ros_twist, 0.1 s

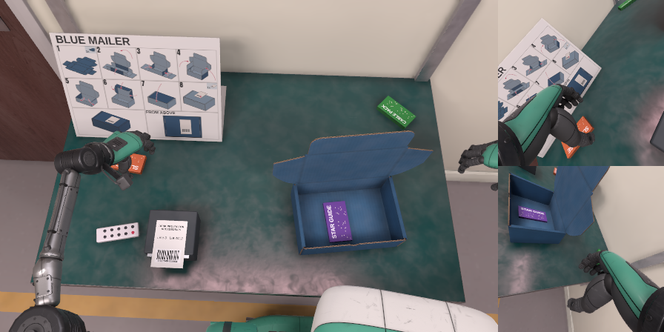R 511 -359 925, -1 -1 -100, 57 82 -1, 66, tips 14 6 125, 21 87 126, 4 87 126, -13 87 122, -28 89 109. L 530 468 894, 1 -3 -100, -88 48 -2, 68, tips 15 -6 124, 21 -89 125, 4 -89 125, -13 -89 121, -27 -90 109. Base. Camera 111 173 1848, 40 2 -91, 4 -100 0

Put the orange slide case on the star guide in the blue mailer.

right_twist: {linear: {x: 0.000, y: 0.000, z: 0.000}, angular: {x: 0.00, y: 0.00, z: 0.00}}
right_gripper: {position: 0.065}
right_thumb: {thumb_x: 0.000, thumb_y: 0.000, thumb_z: 0.000}
right_index: {index_x: 0.000, index_y: 0.000, index_z: 0.000}
right_middle: {middle_x: 0.000, middle_y: 0.000, middle_z: 0.000}
right_ring: {ring_x: 0.000, ring_y: 0.000, ring_z: 0.000}
right_little: {little_x: 0.000, little_y: 0.000, little_z: 0.000}
left_twist: {linear: {x: 0.118, y: 0.204, z: -0.059}, angular: {x: -0.04, y: 0.02, z: 0.92}}
left_gripper: {position: 0.068}
left_thumb: {thumb_x: 0.000, thumb_y: 0.000, thumb_z: 0.000}
left_index: {index_x: 0.000, index_y: 0.000, index_z: 0.000}
left_middle: {middle_x: 0.000, middle_y: 0.000, middle_z: 0.000}
left_ring: {ring_x: 0.000, ring_y: 0.000, ring_z: 0.000}
left_little: {little_x: 0.000, little_y: 0.000, little_z: 0.000}
cmd_vel: {linear: {x: 0.000, y: 0.000}, angular: {z: 0.00}}
